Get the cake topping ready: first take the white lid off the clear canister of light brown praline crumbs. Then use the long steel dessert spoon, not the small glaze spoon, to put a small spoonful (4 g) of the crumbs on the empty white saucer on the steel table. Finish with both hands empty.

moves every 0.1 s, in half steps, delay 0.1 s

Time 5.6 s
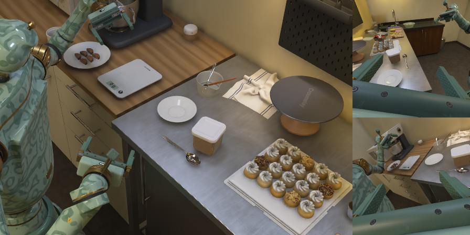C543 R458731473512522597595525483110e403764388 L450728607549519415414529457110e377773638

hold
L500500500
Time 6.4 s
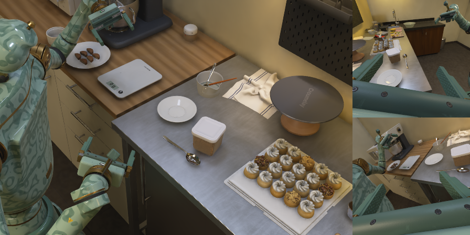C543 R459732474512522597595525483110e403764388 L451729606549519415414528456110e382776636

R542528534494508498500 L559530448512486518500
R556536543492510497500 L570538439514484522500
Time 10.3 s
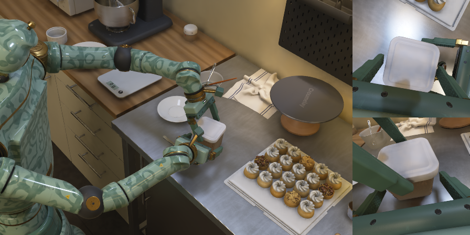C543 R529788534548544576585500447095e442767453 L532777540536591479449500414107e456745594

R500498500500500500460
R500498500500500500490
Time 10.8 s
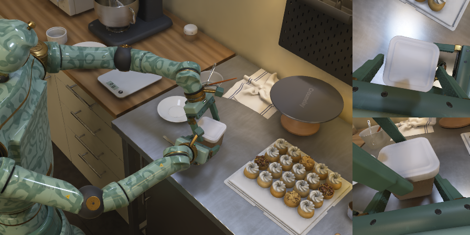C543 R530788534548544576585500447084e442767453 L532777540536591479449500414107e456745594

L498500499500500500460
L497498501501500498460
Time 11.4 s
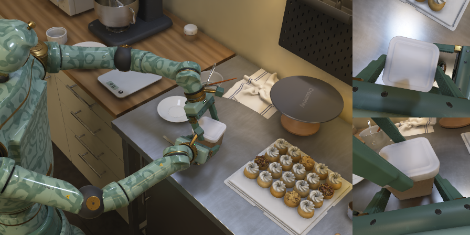C543 R530788534548544576585500447084e442767453 L532777540536591479449500414096e456745594

L498466499
L497460501
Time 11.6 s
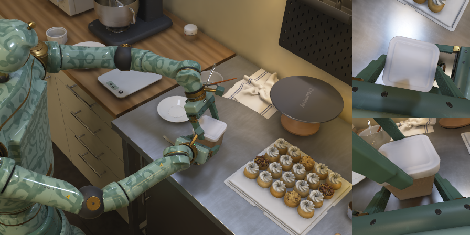C543 R529788534548544576585500447084e442767453 L532774539536591479449500414096e457743594

L497464501
R500498500 L500476500
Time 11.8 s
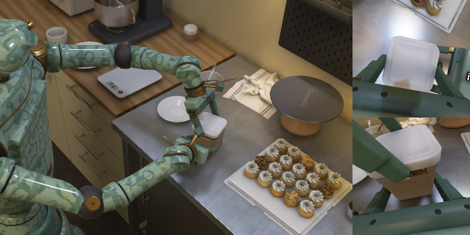C543 R529788534548544576585500447084e442767453 L532770540536591479449500414096e457741594

L500488500
hold
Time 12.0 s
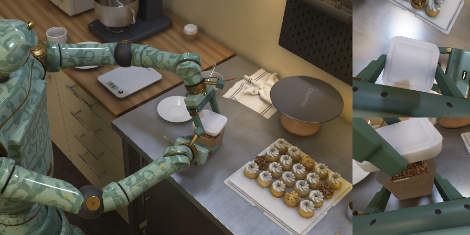C543 R530788534548544576585500447084e442767453 L532769540536591479449500414096e457740594

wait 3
R498496499 L497496501
hold
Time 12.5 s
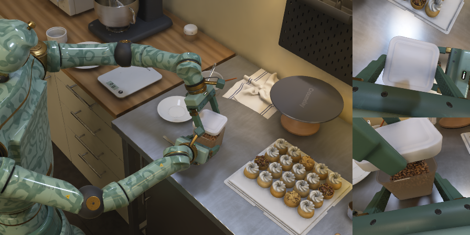C543 R530788534548544576585500447084e442767453 L532769540536591479449500414096e457740594

hold
hold
R499496502500500500525 L485498504
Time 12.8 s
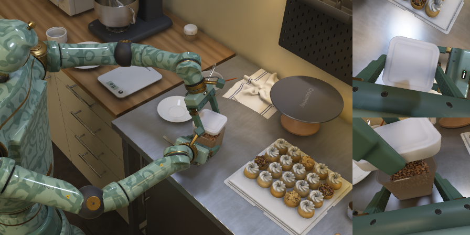C543 R530788534548544576585500447084e442767453 L532769540536591479449500414096e457740594

L466498511500504500500
L439500522500508500500
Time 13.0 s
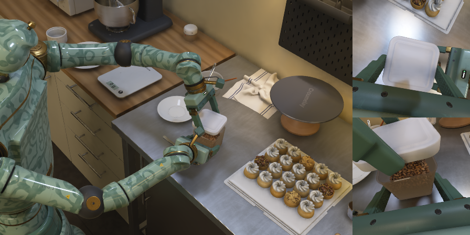C543 R530788534547544576585500447086e442767453 L531769540536591479449500414096e457740595

L418500532500510500500
L405502537499510502500
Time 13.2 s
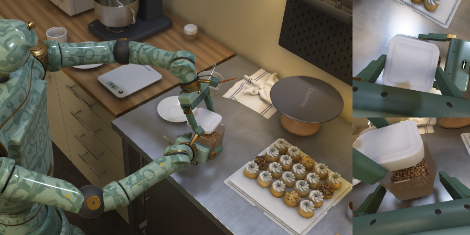C543 R530787534547544576585500447109e442767453 L523769543536591478446501416096e453742605

L402508538499512502500e453522577
L403520536499512502500e449526572
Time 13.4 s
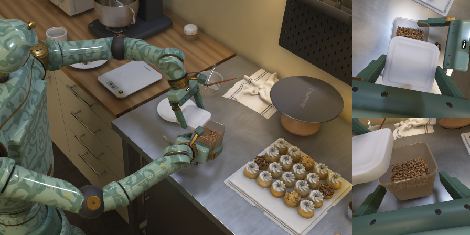C543 R530788534547544576585500447109e442767453 L513769547536590476443501418096e448744614

L403532536501510503500e444526568
R498500499 L405544537501510503500
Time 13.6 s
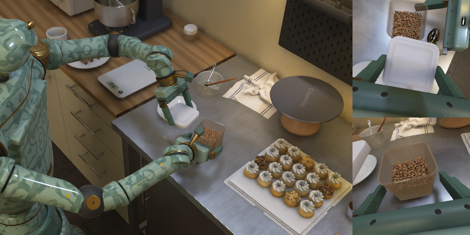C543 R530787534548544576585500447109e442767453 L506771549535590475441501420096e445746617

L406548535501512503500
L407552534499512502500
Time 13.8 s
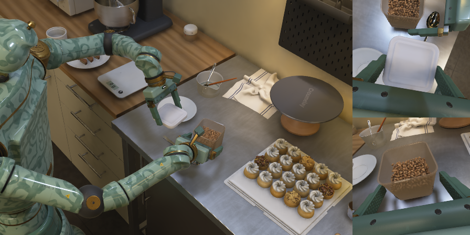C543 R530788534547544576585500447109e442767453 L494777554534590474437501422096e435749627

L410552533499510502500
L417550531499510502500
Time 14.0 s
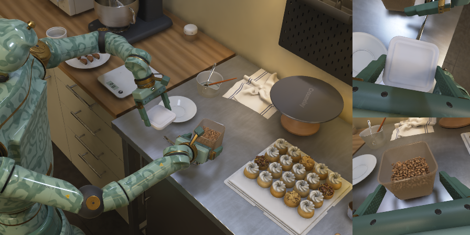C543 R529788534547544576585500447109e442767453 L484782557533590472434501425096e427751633

L426548527499508502500
L452542518499506502500
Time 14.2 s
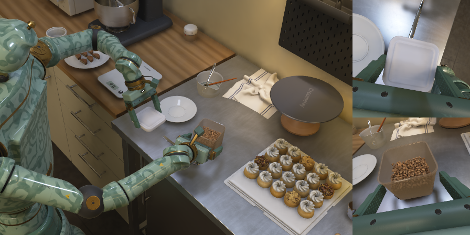C543 R529788534547544576585500447109e442767453 L476788561532590471432501427096e420751638

L472538510
L488528504
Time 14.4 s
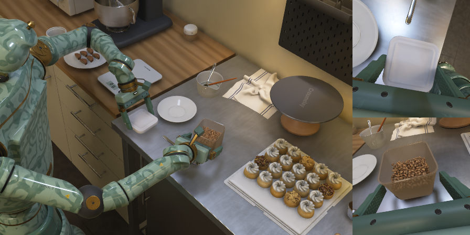C543 R529788534548544576585500447109e442767453 L472792562531590470430500428096e417751640

L497518501500500500515
hold
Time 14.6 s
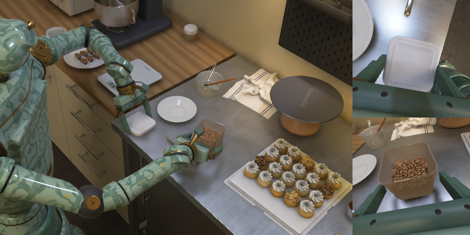C543 R529788534548544576585500447109e442767453 L471795562530591470430500428096e416752640

hold
hold
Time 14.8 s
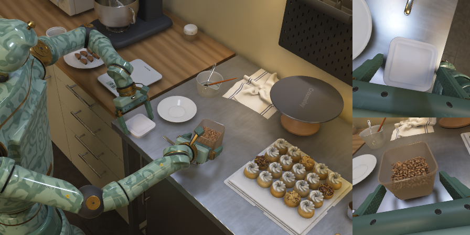C543 R529788534548544576585500447109e442767453 L471795562530591470430500428110e416752640

hold
hold
R492494490 L496492502
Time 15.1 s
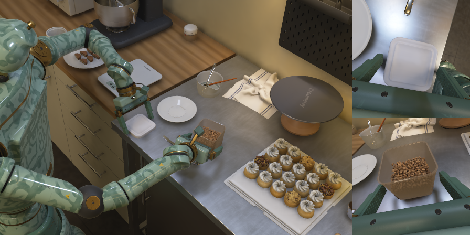C543 R529788534548544576585500447109e442767453 L471795562530591470430500428110e416752640

R486484478 L494480506
R475468462 L493458507
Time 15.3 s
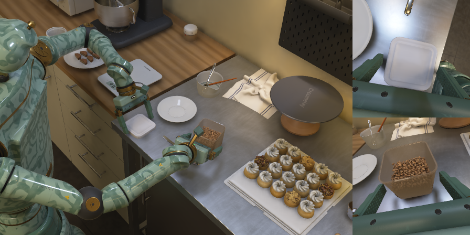C543 R528786532548544576585500447109e442768450 L470794563530590470430500428110e416751641

R466452450 L494440506500500500484
R460442441498502503500e488500424 L511442491500502500500
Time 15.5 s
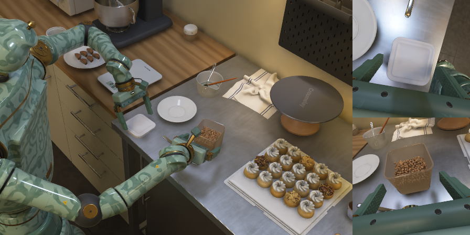C543 R525781527548544576585500447109e441768442 L470788564531590470430500428099e416748641

R459438436496506507500 L535454473498504499471
R456448429489512512500 L564476452497504498500
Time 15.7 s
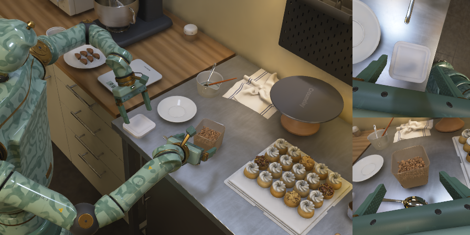C543 R521775520549546574583501445109e439767434 L473782561530590469429500429070e420748639

R451460423483518518500 L581492434498506496478
R446470420481520521500 L588500427498506496500
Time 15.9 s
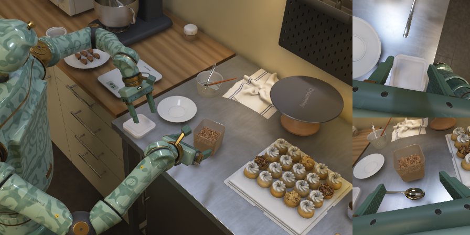C543 R517772514550551570581502441109e439766430 L479782557530590468428499430056e424750636

R445474417480522523500 L588500427496504495489
R443474416477522523500 L585504432496504495500
